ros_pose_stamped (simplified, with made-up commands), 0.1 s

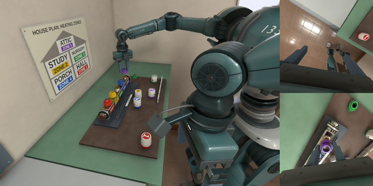R 528 -414 144, -1 0 -100, -87 -49 1, 37. L 370 270 236, 0 0 -100, 0 -100 0, 110. Base. Camera 488 437 520, -6 -84 -54, -100 7 0
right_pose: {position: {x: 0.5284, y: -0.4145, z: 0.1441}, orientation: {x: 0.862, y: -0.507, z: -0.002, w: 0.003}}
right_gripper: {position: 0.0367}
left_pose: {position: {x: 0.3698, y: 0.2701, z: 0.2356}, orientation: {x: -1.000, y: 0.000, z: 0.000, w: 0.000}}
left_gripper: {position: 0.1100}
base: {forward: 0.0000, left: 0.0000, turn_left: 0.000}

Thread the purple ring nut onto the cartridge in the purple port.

right_pose: {position: {x: 0.5303, y: -0.4134, z: 0.1381}, orientation: {x: 0.861, y: -0.509, z: -0.002, w: 0.002}}
right_gripper: {position: 0.0005}
left_pose: {position: {x: 0.3696, y: 0.2700, z: 0.2358}, orientation: {x: -1.000, y: 0.000, z: 0.000, w: 0.000}}
base: {forward: 0.0000, left: -0.0001, turn_left: 0.000}
